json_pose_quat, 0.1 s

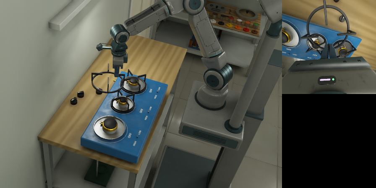R 530 160 204, -1 0 -100, 35 -94 0, 4. Base. Camera 143 1412 1246, 15 -74 -66, -95 -29 11
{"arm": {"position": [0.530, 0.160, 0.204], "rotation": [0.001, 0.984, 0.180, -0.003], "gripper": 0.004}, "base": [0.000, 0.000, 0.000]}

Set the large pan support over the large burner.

{"arm": {"position": [0.504, 0.222, 0.205], "rotation": [0.001, 0.970, 0.242, 0.001], "gripper": 0.000}}
